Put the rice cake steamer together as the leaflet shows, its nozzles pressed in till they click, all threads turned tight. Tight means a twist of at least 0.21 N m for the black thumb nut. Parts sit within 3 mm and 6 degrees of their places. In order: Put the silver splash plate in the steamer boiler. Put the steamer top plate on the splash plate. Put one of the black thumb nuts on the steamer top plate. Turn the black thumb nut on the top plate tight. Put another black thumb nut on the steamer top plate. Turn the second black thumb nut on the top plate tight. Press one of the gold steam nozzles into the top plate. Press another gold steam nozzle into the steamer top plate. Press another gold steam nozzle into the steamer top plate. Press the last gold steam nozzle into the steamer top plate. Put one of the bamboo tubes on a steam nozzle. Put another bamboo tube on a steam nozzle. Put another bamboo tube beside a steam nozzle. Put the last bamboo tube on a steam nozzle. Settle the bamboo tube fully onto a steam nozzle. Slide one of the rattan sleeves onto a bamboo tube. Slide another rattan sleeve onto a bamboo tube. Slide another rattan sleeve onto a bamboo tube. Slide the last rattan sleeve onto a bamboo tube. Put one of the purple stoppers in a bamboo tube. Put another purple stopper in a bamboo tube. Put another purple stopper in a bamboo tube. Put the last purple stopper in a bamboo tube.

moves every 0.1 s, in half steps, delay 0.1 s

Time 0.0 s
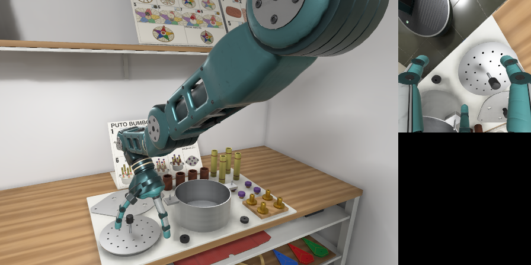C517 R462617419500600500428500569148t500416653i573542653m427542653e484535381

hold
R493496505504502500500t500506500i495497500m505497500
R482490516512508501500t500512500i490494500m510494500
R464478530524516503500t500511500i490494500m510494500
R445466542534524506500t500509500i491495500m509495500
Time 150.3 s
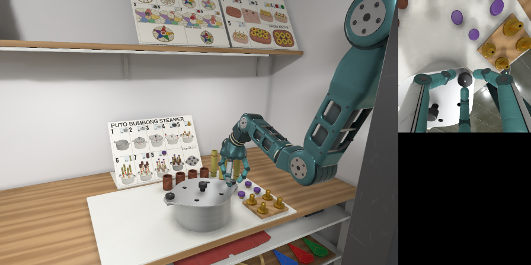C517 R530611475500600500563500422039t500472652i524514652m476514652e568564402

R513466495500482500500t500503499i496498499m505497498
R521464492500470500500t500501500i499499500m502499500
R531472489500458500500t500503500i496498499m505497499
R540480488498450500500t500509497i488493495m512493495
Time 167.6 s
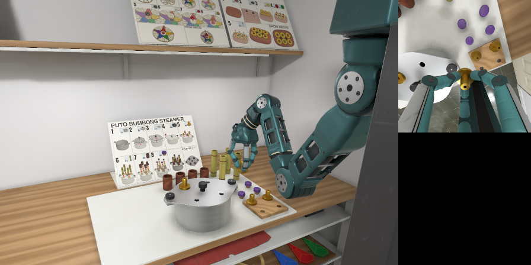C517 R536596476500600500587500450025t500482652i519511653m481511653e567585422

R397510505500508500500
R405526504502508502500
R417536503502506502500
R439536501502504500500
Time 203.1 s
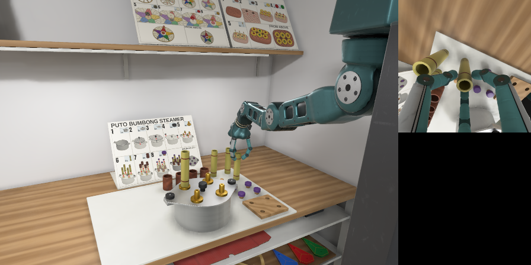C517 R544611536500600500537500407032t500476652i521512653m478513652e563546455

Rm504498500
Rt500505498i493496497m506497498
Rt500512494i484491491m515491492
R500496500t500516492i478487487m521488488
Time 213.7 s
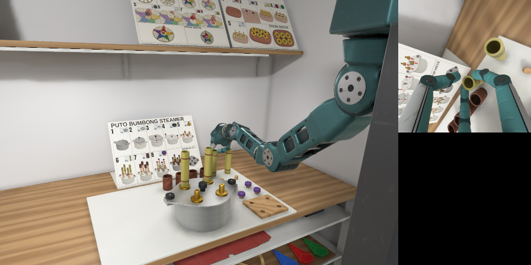C517 R517606545473577558533564431027t500482651i522512653m480512653e559572436

R501462494i493496499m505497499
R502450478502496500500m506496498
R507444456500492500500i493496497m507496497
R512448431500488500500i492496497
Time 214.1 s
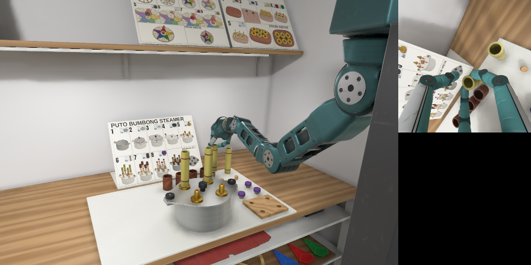C517 R517597543472576558534564431029t500479652i521512654m479512654e560573435

R516458411500484500500m508495497
R517464399500482500500i492495496m508495496
R515466395498480500500i491495496m509495496
R515468395498480500500m510494496
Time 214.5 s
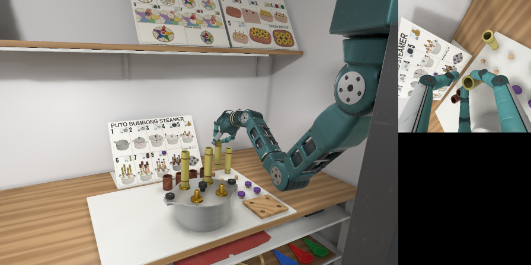C517 R520587525466576555541565436029t500479652i520512654m479512654e564583425

R515468397498480500500i491495496m510494496
R513470397498480500500i490494495
R512470395498478500500m511494495
R508470394498474500500i489494495m512493495
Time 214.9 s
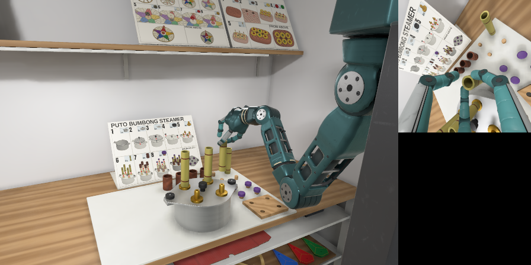C517 R523580502459576550550565442029t500479652i520512654m479512653e569590414

R499470397498472500500i489494495
R489470398498468500500m512493494
R481470397498466500500i488493494m513493494
R479472397498464500500m513492494
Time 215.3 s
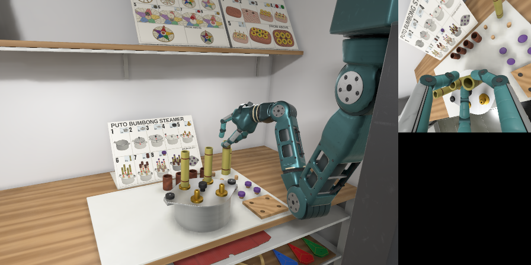C517 R522573479450576540560565453028t500479652i520512653m479512653e572593408

R475474401498464500500m514492494
R463478413498462500500i487493494
R449484430498462502500i487492493
R435490449498462502500m515491493
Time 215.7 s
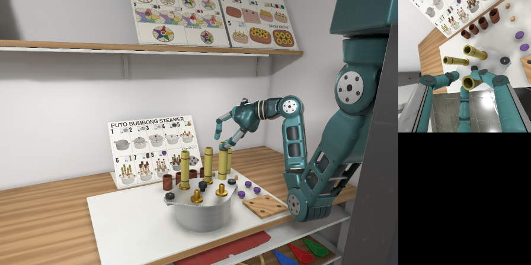C517 R516568457441577526571564470028t500479652i520512653m480512653e571593407

R426496462500460500500i486492493
R429504472500464500500
R442508478498470502500i485492493m516491493
R464510484500480502500m516491492
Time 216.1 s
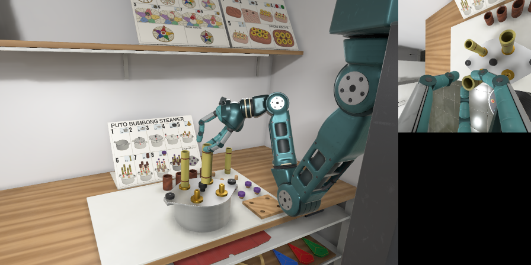C517 R501567448437577509576564491028t500479652i520512653m480512653e565591410

R481512492i485491493m517490492
R492508495500498500500i484491492
hold
Ri483490492m518490491
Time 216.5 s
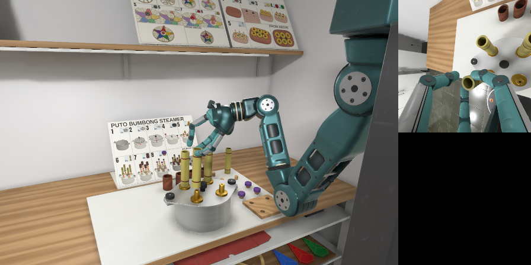C517 R496569445436577503577564498028t500479652i520512653m480511653e563591410

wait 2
Ri482490491m519489491
hold
Ri482489491
Ri481489491m519489490
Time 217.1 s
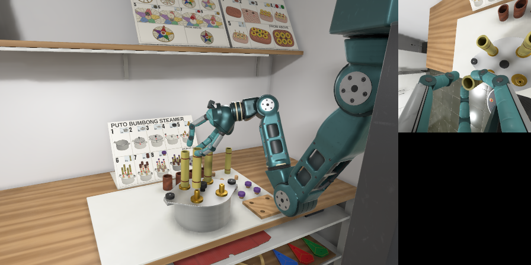C517 R496569445436577503577564498028t500479652i520512653m480511653e563591410

Rm520489490
R502502500i480489490
R504504500
R504506498i480488490m520488489
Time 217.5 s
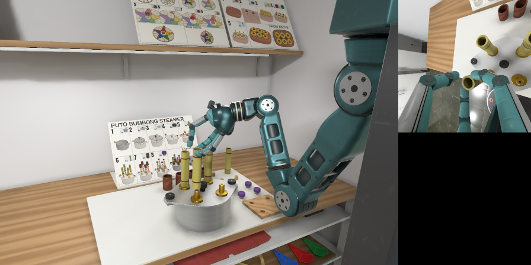C517 R496570445436577503577564498028t500479652i520512653m480511653e563591410

R502508498i479488489m521488489
R502510500
R500512500
R500516500m522488488
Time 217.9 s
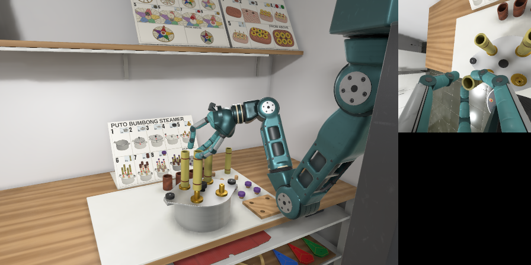C517 R497572445436577503577564497028t500479652i520511653m480511653e564592408

R500520500i478487488
R500522500m522487488
R500526502
R500526502
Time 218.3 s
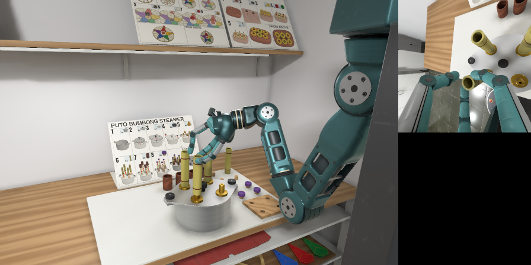C517 R496576445436577503577564497027t500479652i520511653m480511653e566593405

R500520500i477487487m523487487
R500512500
Ri476486487
Rm524486487
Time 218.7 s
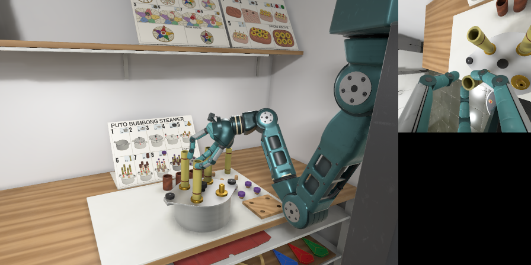C517 R496580445436577503576564498027t500479652i520511653m481511653e567594402

Ri476486486
Rm524486486
Ri475486486
hold
Rt500494500i480489487m519489487
Rt500489500i486492489m514492489
Rt500489500i488493489m511494489
Ri490494491m510494491
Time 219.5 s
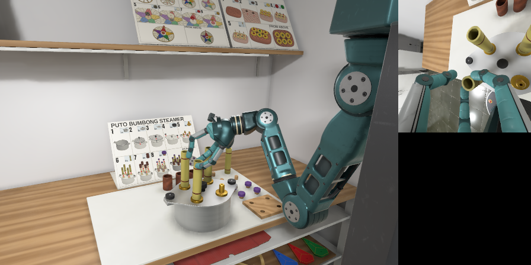C517 R496580445436577503577564497033t500472652i520511651m480511651e567594402

Ri492495493m508495494
Ri493496495m507496496
Ri495497496m506497497
Ri496498498m504498498
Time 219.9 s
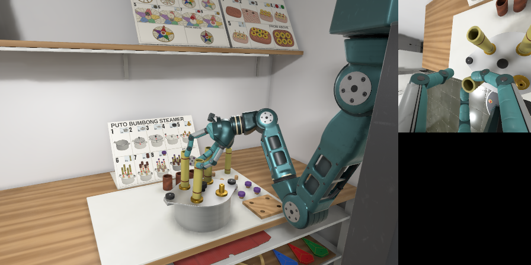C517 R496580445436577503577564497037t500467652i520512648m480512648e567594402

R500492502i497498499m503498499
R502480504i498499501m501499501
R508466517500504500500i500500501m500500502
R514456538500512500500i501500502m499501502
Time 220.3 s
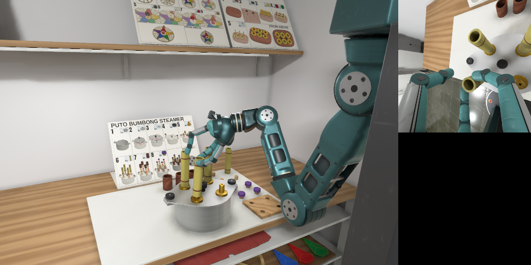C517 R497577446436577503577564497038t500467652i522512649m479512649e567594404

R524458559500520500500i502501502m498501502
R532466578500528500500i503502502m497502502
R534472590500530500500i505503502m495503502
R534474592500532500500i505503501m495503501
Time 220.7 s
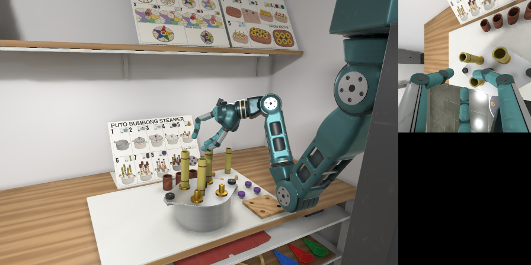C517 R502569460437577513575564484042t500467652i524514651m476514652e565590413

R536478592500532500500
R536488592500532500500
R534500594502532500500
R534510594502534500500
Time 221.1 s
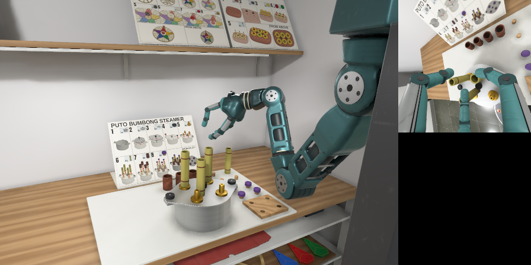C517 R510565481442577527569564467049t500467652i528516652m472516652e567586421

R536518592502534500500
R536522592502534500500
R534524592500534498500
R534528592500534498500
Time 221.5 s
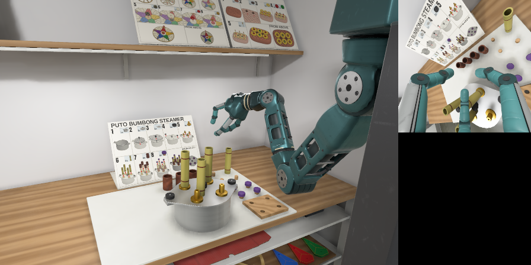C517 R519569502450577541559564451049t500467652i528516652m472516652e568584425

R532534590502532500500
R531544586502530500500
R531552584502530500500
R530556580502528500500
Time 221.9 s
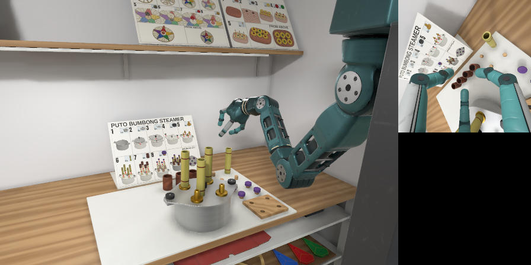C517 R526577522461577551546564438049t500467652i528516652m472516652e568581428

R528560579502528498500
R528562579502528498500
R526560573502526500500
R523558565502522500500
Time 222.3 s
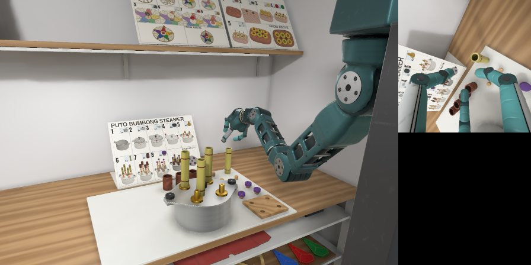C517 R533590540473577558532564430049t500467652i528516652m472516652e568578432

R517548546502516498500
R509536525502510498500
R503522510500506500500
R500508502500502500500
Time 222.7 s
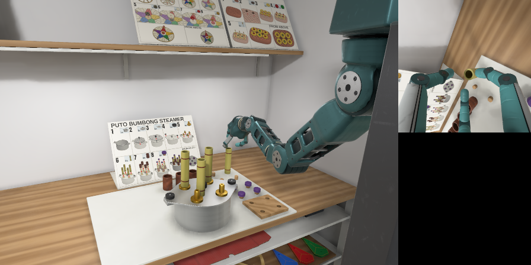C517 R537599549479577561525564428049t500467652i528516652m472516652e567574437

R500502500
hold
hold
hold
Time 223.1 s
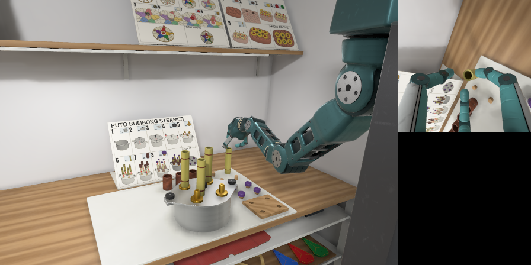C517 R537600549479577561525564428049t500467652i528516652m472516652e567573437

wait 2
R498506504
R495514510
R492522515
R490528521
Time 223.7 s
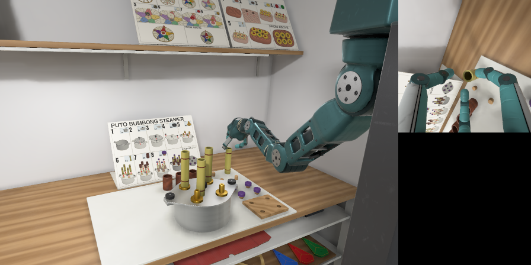C517 R536601550479577561525564428049t500467652i528516652m472516652e566573438

R492524519
R495516513
R499508506
hold
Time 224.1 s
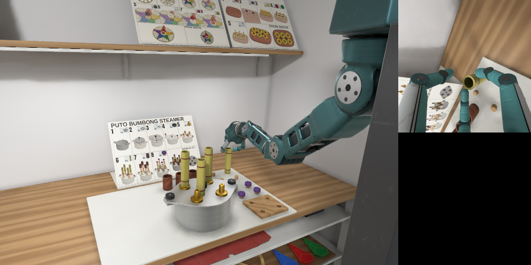C517 R535607554479577561525564428049t500467652i528516652m472516652e565568442

hold
Rt500503500i498499500m502499500
Rt500508500i493496500m507496500
Rt500512500i490494500m510494500
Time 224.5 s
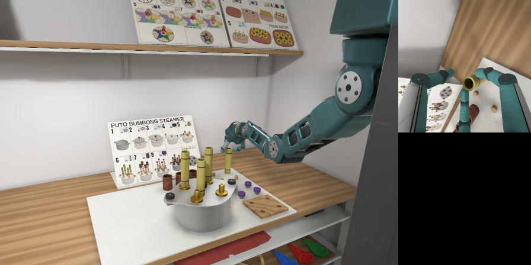C517 R535607554479577561525564428047t500469652i528516652m472516652e565568442

Rt500502499i497498499m503498499
Rt500511496i486492494m514492494
Rt500503500i501500500m501500500
Rt500510497i488493495m513493495
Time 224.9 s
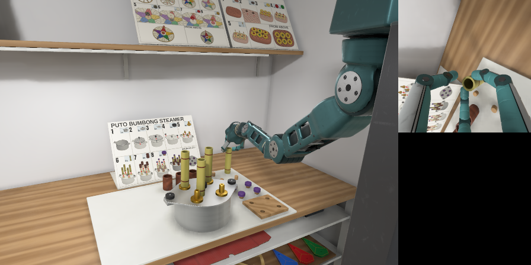C517 R535607554479577561525564428029t500479650i521512651m480512651e565568442

Rt500515493i476486487m524486487
Rt500521488i468482479m532482479
Rt500514492i471483481m529484481
Rt500502499i475485485m525485484
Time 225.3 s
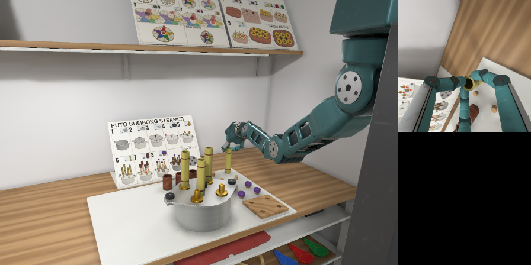C517 R535607554479577561525564428015t500498642i520511651m481511651e565568442

Rt500493505i478487488m522487488
R500498500t500491506i481489490m519489490
R498488500t500492505i484491492m516491492
R500476500i485491493m515491493
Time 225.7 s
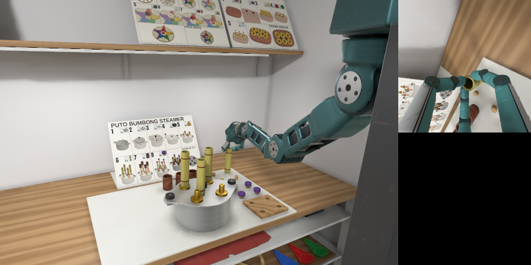C517 R535606554479577561525564428018t500492646i520511652m481511652e565568442

R500468498t500496501i486492493m514492493
R501462494500498500500i487492494m513492494
R496450477500492500500m513493494
R493442455500484500500t500501500i485492493m515492493
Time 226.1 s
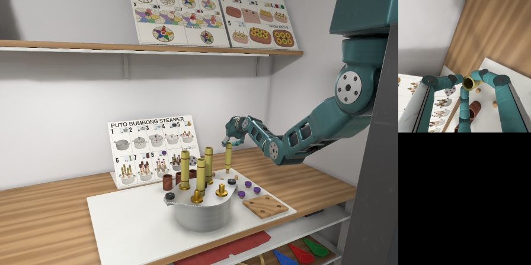C517 R534599553478576561526564428022t500488648i520512652m480511652e565569441

R490450428500474500500t500503499i482490491m518490491
R486462408500468500500t500504498i481489490m519489489
R485468396500464500500m518489490
R483470394498462502500t500500499i483490491m517490491
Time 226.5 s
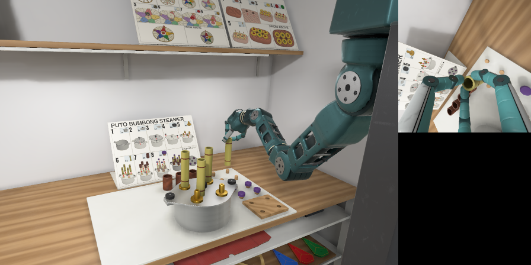C517 R531589536467576556540565435020t500491646i520512652m481511652e568577433

R483472396498460502500t500499501m516491492
R483472396498460500500i484491492
R481472395498460500500i482490491m517490491
R481470395498460500500
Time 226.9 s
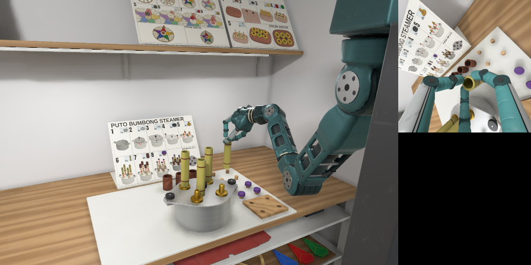C517 R527582513453576544556564448020t500490647i520512652m481511652e572585424

R483470396498460500500i483490492m516491492
R483470396500460502500t500499500i484491492m515491492
R481472395498460502500i485491493m514492493
R481470397498460500500t500498501i486492493
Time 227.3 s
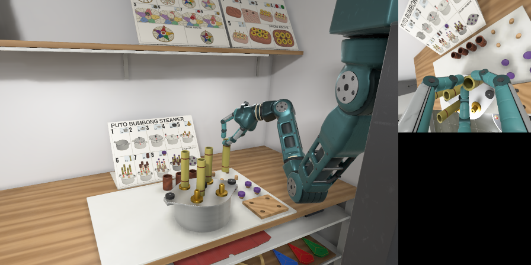C517 R523576490442576529569565467021t500490647i520512652m481511652e574588419

R481470395498460500500i485491493
R481472397498462500500t500501500i484491492m516491492
R482478406498464500500
R485486420498468502500t500501499
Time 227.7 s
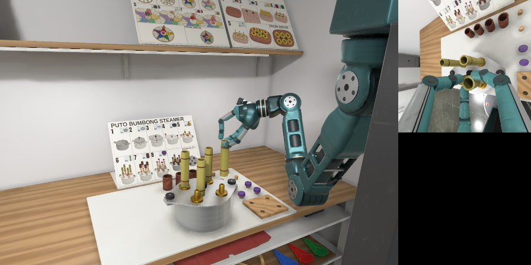C517 R519570467437577513576564487021t500489648i520512652m481511652e574589417

R490496447498478502500m515491492
R495504473t500499501i485491493m514492493
R497506490498496500500t500499501m515492493
Rt500501500i484491492m516491492
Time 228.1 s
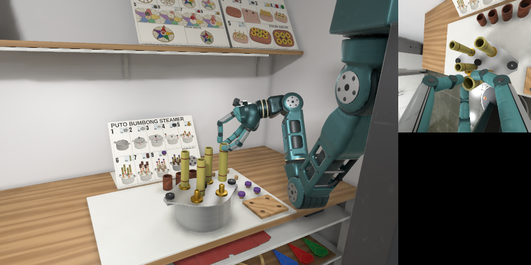C517 R517569456436577504576564496021t500489647i520512652m481511652e574590415

Rt500500499m515491492
Ri485491493m514492493
Rt500498500i486492493
Rt500500501i484491492m515491492
Rt500502499i482489490m518490490
Rt500504498i480489489m519489489
Ri481489490m518489490
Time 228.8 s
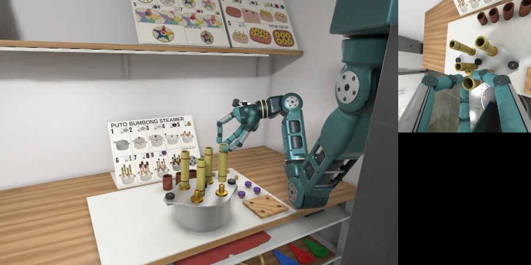C517 R517569456436577503577564496021t500489647i520512652m481511652e574590415

Rt500501500i482490491
Rt500499501m517490491
R500502500t500498501
R502506500t500498501i483490492m516491492
R502508500t500498501i484491492m515491492
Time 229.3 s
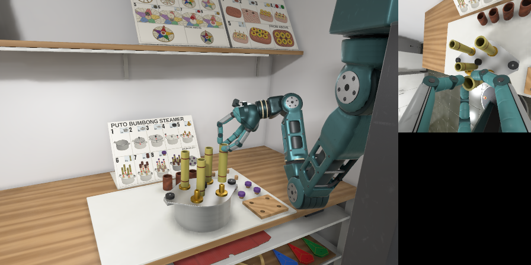C517 R517570456436577503577564496020t500490647i520512652m481511652e574590415

R500510500
R500512500
R500516500
R500520500
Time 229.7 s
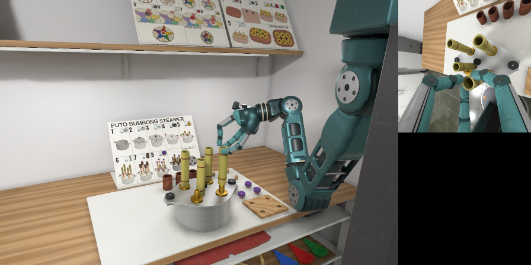C517 R517572457436577503576564496021t500489647i520512652m481511652e574591413

R500524500
R500526500
R500526500
R500518500
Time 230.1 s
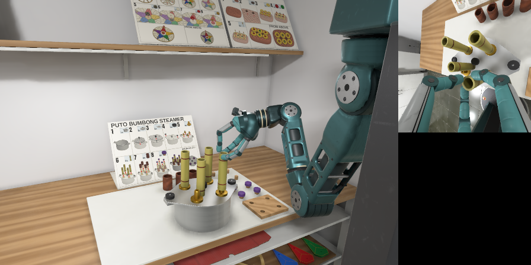C517 R517578457436577503576564496021t500489647i520512652m481511652e575592410

R500512498
R500506500
hold
hold
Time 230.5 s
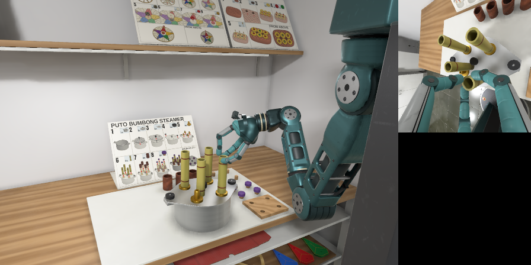C517 R517580456436577503576564496021t500489647i520512652m481511652e575593407

hold
Rt500498500i486492493m513492493
Rt500490503i495497497m505497497
Rt500482505i505503500m494503500
Rt500481505i508505501m491505501
Ri509505500m490506501
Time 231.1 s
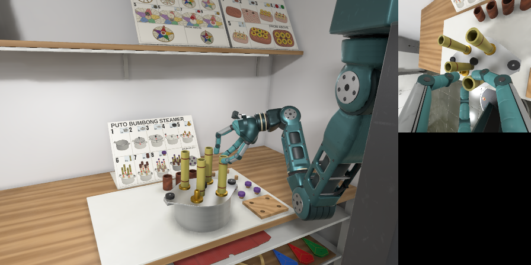C517 R517580457436577503577564496033t500476651i522513652m478513651e575593407

Ri506503501m493504501
Rt500498500i502501500m498501500
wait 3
R500496500
R500484500e500484500
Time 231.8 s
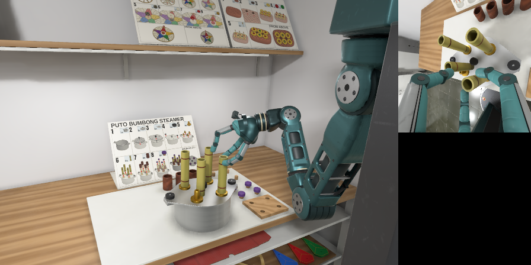C517 R517580457436577503577564496050t500467653i529517652m471517652e575593407

R500468500e500468498
R500456500e500458502
R500450498e499456506
R500452500e500456504
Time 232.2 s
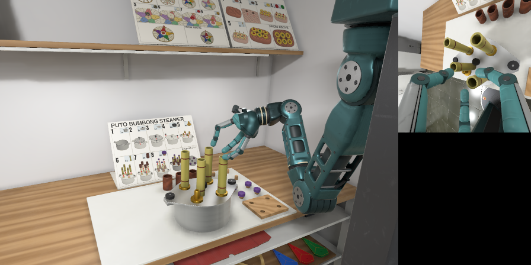C517 R517574457436577503576564496050t500467653i529517652m471517652e575587408

R500454500e500456502
R500458500e500458500
R500460500e500460500
R500464500e500462498
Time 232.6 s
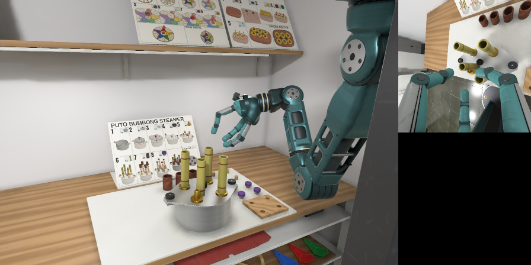C517 R517563457436577503577564496050t500467653i529517652m471517652e575578409

R500472500e503464490
Re503478490
hold
hold
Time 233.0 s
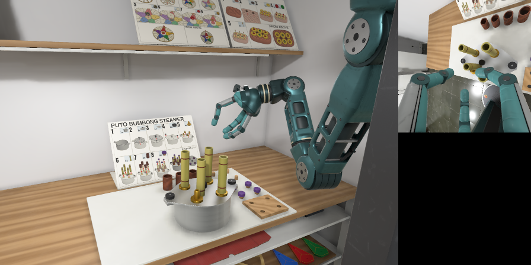C517 R517557456436577503577564496050t500467653i529517652m471517652e575571407

hold
hold
R494506497499502494500
R484514496496506483500t500501500i499499500m501499500
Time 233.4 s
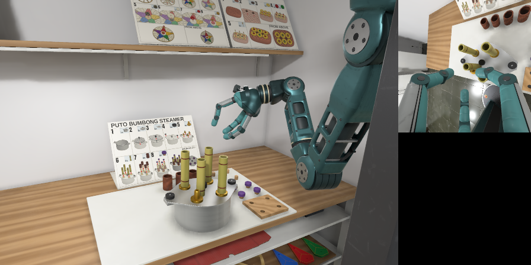C517 R517558457436577503577564496050t500467653i529517652m471517652e575571407

R470526495493514469500t500504499i496497499m504498499
R460536496492520459500t500502500i498499500m501499500
R454542493491522453500t500503499i497498499m503498499
R451544493490522449500t500506498i493496498m507496498
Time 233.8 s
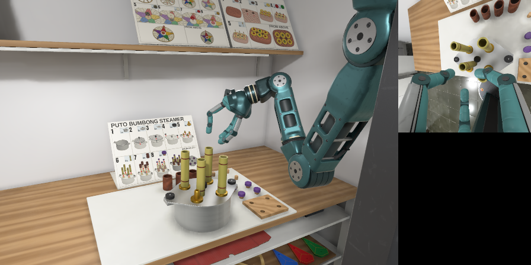C517 R512564456454589504587546486044t500470652i527515652m473515652e569570409

R452544495491522451500t500501500i499500500m500500501
R458542495493520455500t500503499i496497499m504498499
R470532495494516465500t500497502i503502502m497502502
R480520496496512477500t500498501m498501501
